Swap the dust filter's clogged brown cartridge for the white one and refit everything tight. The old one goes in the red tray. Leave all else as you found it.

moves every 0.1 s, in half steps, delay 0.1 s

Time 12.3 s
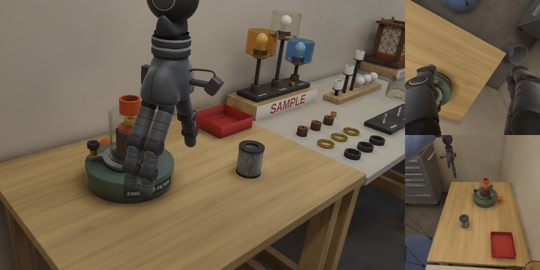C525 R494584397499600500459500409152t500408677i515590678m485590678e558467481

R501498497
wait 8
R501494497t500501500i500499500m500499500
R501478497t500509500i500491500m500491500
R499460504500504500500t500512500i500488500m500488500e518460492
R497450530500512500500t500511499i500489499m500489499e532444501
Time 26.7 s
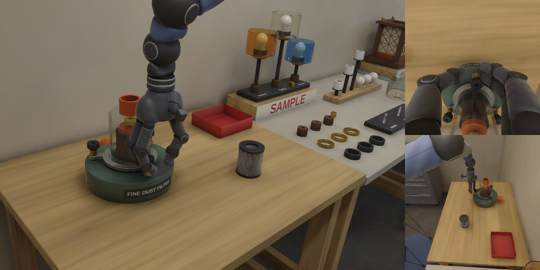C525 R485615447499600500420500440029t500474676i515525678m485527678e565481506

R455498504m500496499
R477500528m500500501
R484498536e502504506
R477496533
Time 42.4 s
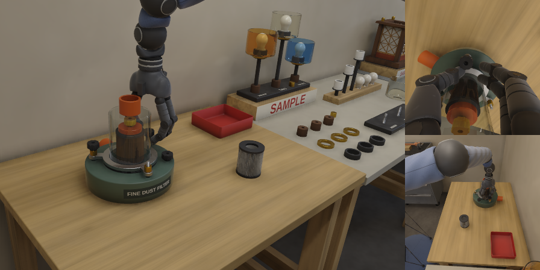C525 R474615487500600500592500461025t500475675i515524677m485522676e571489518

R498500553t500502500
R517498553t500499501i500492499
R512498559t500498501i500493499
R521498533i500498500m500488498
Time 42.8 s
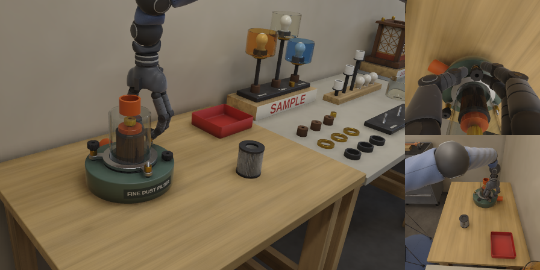C525 R474615498500600500592499461028t500478675i515524678m485533679e574490522

R548498479m500485497
R545494448t500499500i500501500m500489498
R501494456t500498500m500499500
R472496465t500498500i500501500m500504501
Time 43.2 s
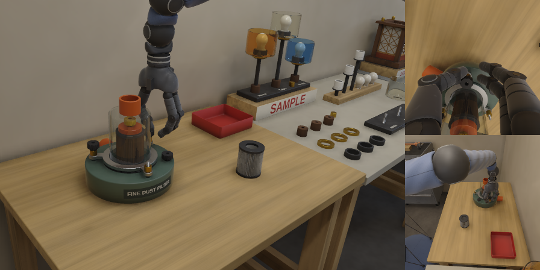C525 R480616496500600500592501460024t500474676i515523677m485519676e577489525

R470498453
R488498449t500505499
R507496456t500507499e487500485
R499496484t500508498
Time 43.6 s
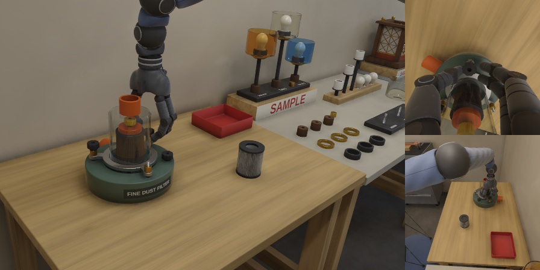C525 R475616487500600500592500460031t500470677i515524677m485523677e573489520

R470496524
R467498548t500505499
R496500554t500501500
R515498554t500498501
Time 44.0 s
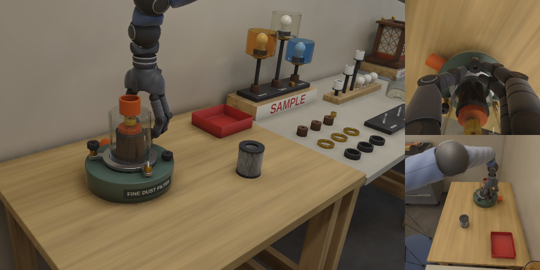C525 R471615493500600500592499461027t500478675i515531679m485524677e572490519

R512496559t500497501i500494499
R523500533i500498500m500489498
R550498478t500498500m500486497e526490523
R545494448i500501500m500491498
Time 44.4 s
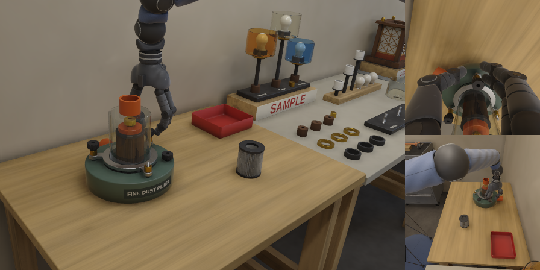C525 R476616501500600499592500461027t500475676i515524678m485526678e578489525

R500492454t500499500m500499500
R472498465m500502501
R471500455m500503501
R489500453t500505499
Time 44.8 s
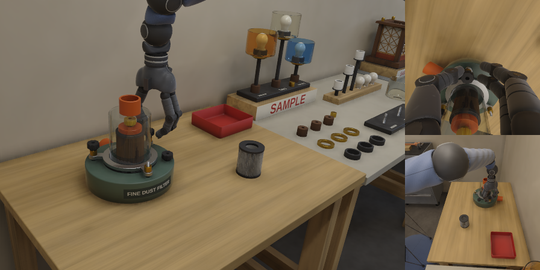C525 R476615493500600500592500460032t500469677i515525678m485523677e574489521

R508498458t500506498
R499496484t500507498
R469496522t500507498
R466498546t500506499
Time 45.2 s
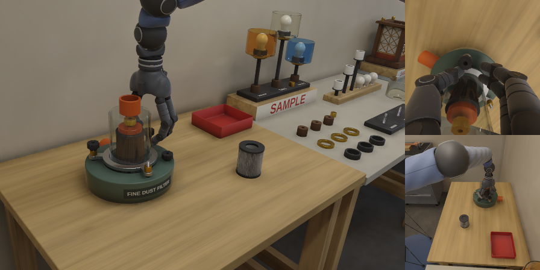C525 R474615487500600500592500461028t500474676i515525678m485524678e571489519

R497498551t500500501
R517498553t500498501i500494499e520500523
R512498559t500497501i500494500e516500518
R520498531i500498500m500490498
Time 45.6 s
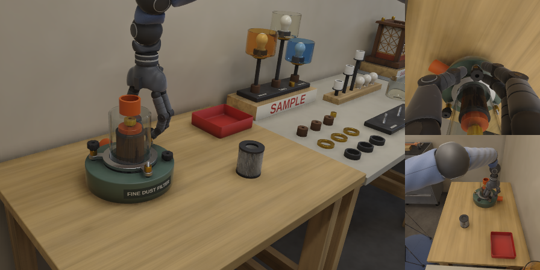C525 R473615498500600500592500461032t500476676i515526678m485534680e574489522

R549498476m500488498
R545496448m500491498
R501494456i500501500m500499500
R470496465
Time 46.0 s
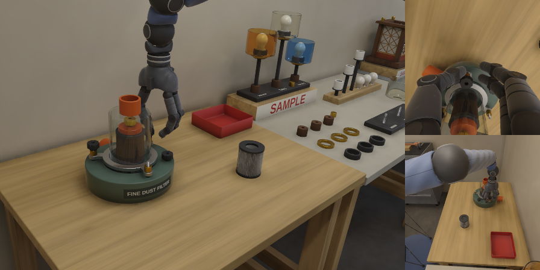C525 R480615496500600500592501460029t500472677i515524678m485522677e577488525

R471498455m500503501
R489498453
R508496458t500506498
R499496484t500506498
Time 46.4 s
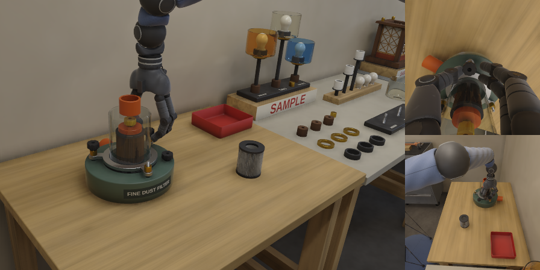C525 R475615488500600500592500461032t500470678i515525678m485525678e573489520

R470498524t500506498e479510479
R467500548
R495498552t500501500
R516496552t500498501i500494499
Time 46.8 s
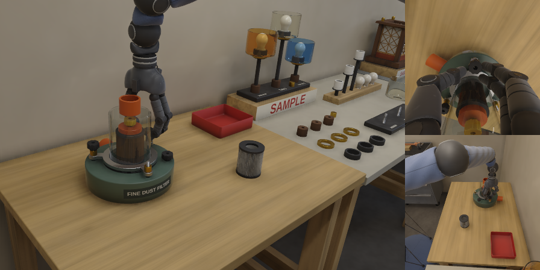C525 R471615493501600500592499461030t500476676i515531679m485525678e572489519

R512496557i500494499m500496499
R522498531i500498500m500490498
R550498478m500487497
R545496448t500499500
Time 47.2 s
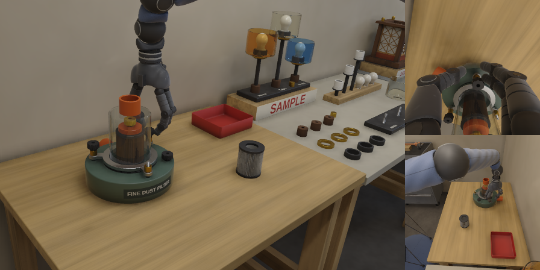C525 R476615501500600500592500461029t500474676i515524678m485527679e578489525

R501494456m500499500
R470496465e464506465
R471498455m500502501
R489498453t500505499
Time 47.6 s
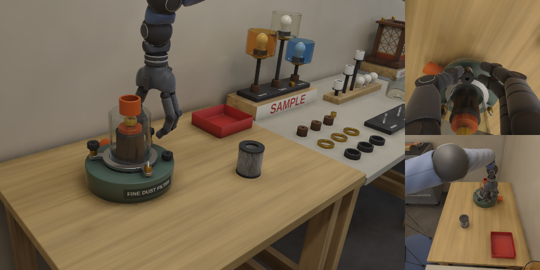C525 R476615492500600500592500460032t500469677i515525678m485523678e574488521

R508498458t500506499
R501496483t500507499m500501500
R475496520
R471498547t500505499
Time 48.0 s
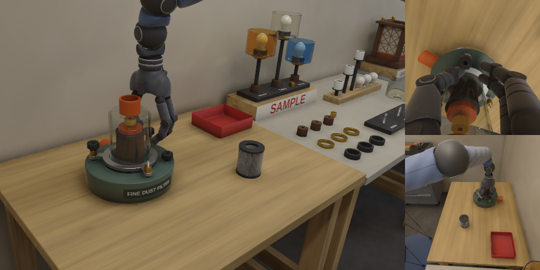C525 R475615487500600500592500461028t500474677i515525678m485525678e572489519

R497500551t500501500
R514498552t500498500
R512496553i500497499
R515496529m500492498e512498511
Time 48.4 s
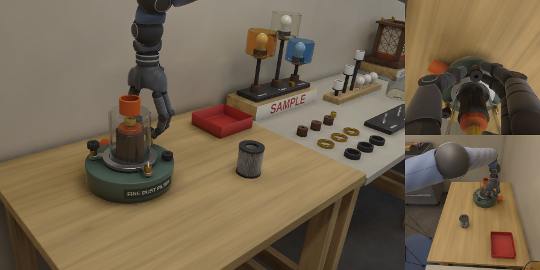C525 R474615498500600500592500461031t500475676i515525679m485533680e575490523

R535496485t500499500m500490497
R530496457m500492498
R499496456m500498500
R479498460m500501501
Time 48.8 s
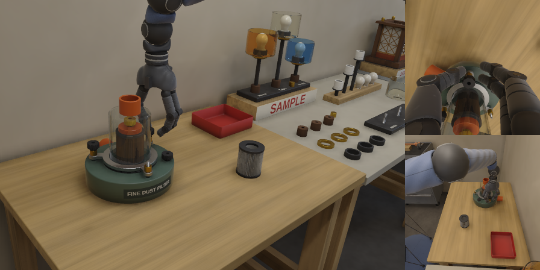C525 R478615496500600500592500461028t500473677i515525678m485523677e576488524

R480498456
R491498465m500502500
R498496482t500505499
hold
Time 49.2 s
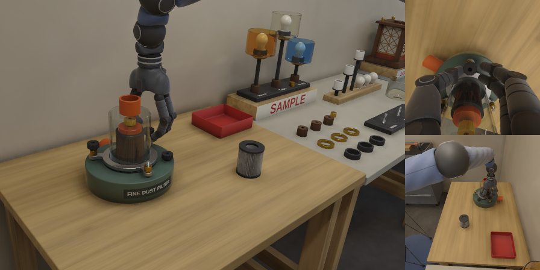C525 R475615489500600500592500461031t500471677i515525678m485525678e573489520

Rt500505499
hold
R505498490
R512498477t500505498
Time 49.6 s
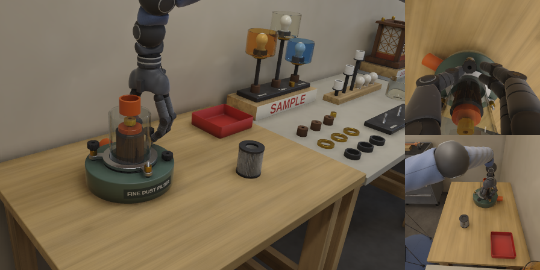C525 R475615489500600500592500461030t500472677i515525678m485525678e573489520

R502496487
R476496518t500506498
R474498544
R499498551t500501500e504502507
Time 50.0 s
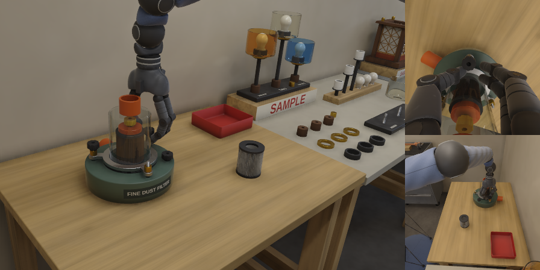C525 R472615490500600500592500461027t500477675i515526678m485525678e571490519

R514496552t500497501
R512496553m500498500
R515498529t500497501m500492499
R534498483m500490498
